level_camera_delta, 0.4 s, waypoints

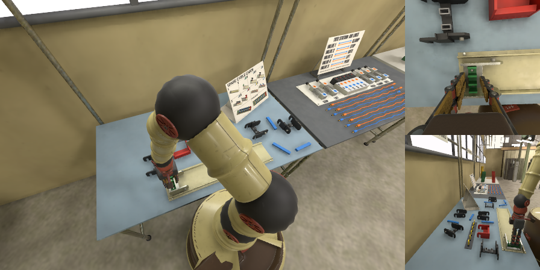R -163 851 308, -1 100 0, 93 1 37, 38. Base. Camera 1731, 0 81 59, 100 0 0

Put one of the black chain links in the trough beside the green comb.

R470450530500470500540 B500500500
